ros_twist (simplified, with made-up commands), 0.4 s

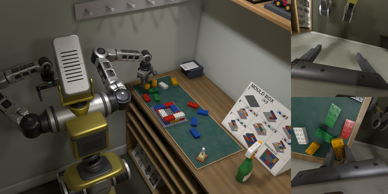R 315 -500 88, 1 -1 -100, -47 88 -1, 31. L 333 73 175, 0 0 -100, 0 100 0, 110. Base. Camera -1031 236 1216, 68 -38 -63, -46 -89 3

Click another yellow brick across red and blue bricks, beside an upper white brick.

right_twist: {linear: {x: -0.279, y: 0.007, z: 0.008}, angular: {x: 0.00, y: -0.01, z: -0.81}}
right_gripper: {position: 0.000}
left_twist: {linear: {x: 0.000, y: 0.000, z: 0.000}, angular: {x: 0.00, y: 0.00, z: 0.00}}
left_gripper: {position: 0.110}
cmd_vel: {linear: {x: 0.000, y: 0.000}, angular: {z: 0.000}}
